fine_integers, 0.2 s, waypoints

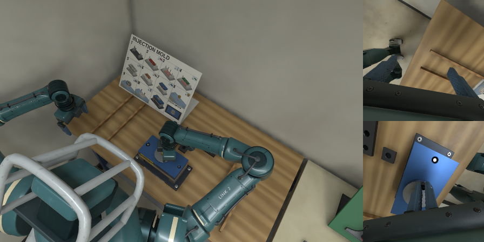R 359 -134 135, 0 0 -100, -97 -24 1, 8. L 406 280 164, 1 0 -100, 99 -16 0, 110. Base. Camera -19 -206 1042, 53 5 -85, 21 -97 7
35936,-13444,13531,24666,-19354,-17,826,40614,28008,16428,23924,20349,95,10998,0,0,0

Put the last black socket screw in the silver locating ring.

35856,-13338,13331,24027,-20067,-135,1826,40614,28035,16385,23924,20351,87,10998,-2,-3,-2
